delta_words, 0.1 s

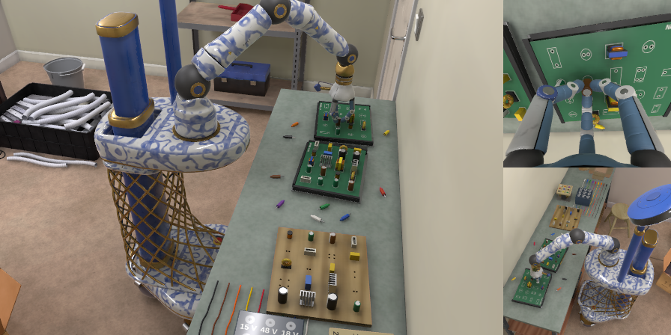R 330 879 1458, 0 100 -1, 73 1 69, 12, tips 0 -14 146, 12 7 146, -13 7 146. Base. Camera 940, 0 61 79, 100 0 0

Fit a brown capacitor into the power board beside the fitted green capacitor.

R down 4 tipaway 0 close 12t500508496i490494495m510495494 B500500500
